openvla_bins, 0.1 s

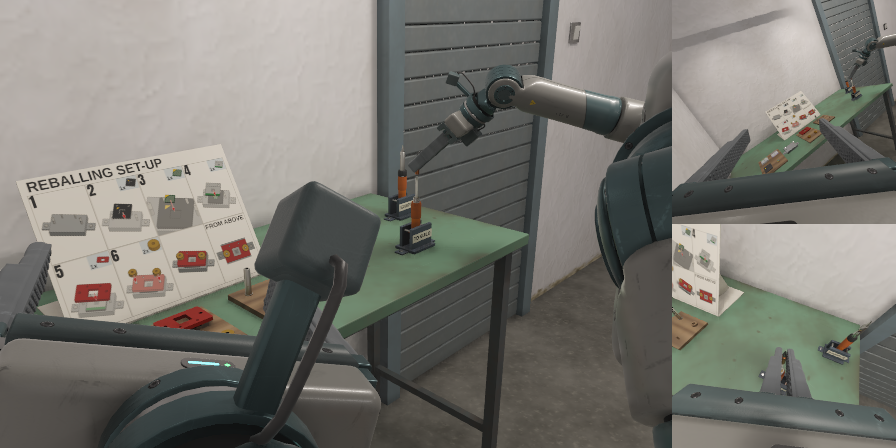R 184 -136 1322, -60 55 58, 50 -30 81, 9. L -100 36 342, -33 -24 91, 91 17 38, 128. Base. Camera 1316, -2 -94 -33

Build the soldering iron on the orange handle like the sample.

128 130 129 128 128 128 0 128 128 128 128 128 128 255 128 128 128
